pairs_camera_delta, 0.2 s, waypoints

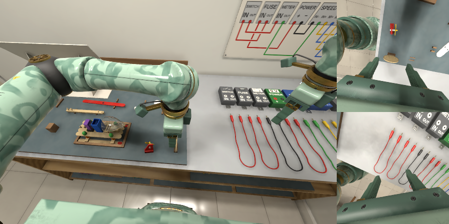R 363 5 408, 1 62 78, 79 -48 38, 69. L 16 69 430, 0 62 79, 9 -78 62, 75. Base. Camera 514, 0 -62 -78

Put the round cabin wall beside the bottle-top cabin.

R: position x=+0 y=+0 z=+0 | L: position x=+10 y=+7 z=+5 rotation rx=+0.0 ry=+0.3 rz=-0.4 | base forward=+0 left=+0 turn_left=+0.0
